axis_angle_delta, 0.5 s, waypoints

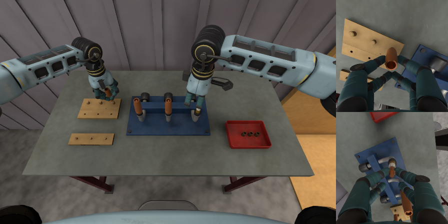R 463 -92 184, 1 0 -100, -94 35 -2, 5, tips 18 -10 131, 19 11 130, -19 22 133, -19 -22 132. L 560 254 96, 0 0 -100, 38 -92 0, 17, tips 19 16 130, 19 -18 131, -19 -6 127, -19 5 127. Base. Head 0 57. Camera 126 2 633, 55 0 -84, 0 -100 0

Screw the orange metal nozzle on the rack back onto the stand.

right position: 1.1 -1.8 0.0; rotation: 0.00 -0.01 -1.00 71.7; gripper: 0.0; thumb: 0.0 2.4 -1.3; index: 0.0 -3.6 -2.7; middle: 0.0 0.1 0.0
left position: 0.0 0.0 0.1; rotation: 0.74 -0.67 -0.03 0.1; gripper: 0.2; thumb: 0.0 -1.3 -0.5; index: 0.0 2.0 -0.8; middle: 0.0 0.8 -0.4; ring: 0.0 -0.8 -0.4
base: 0.0 0.0 0.0
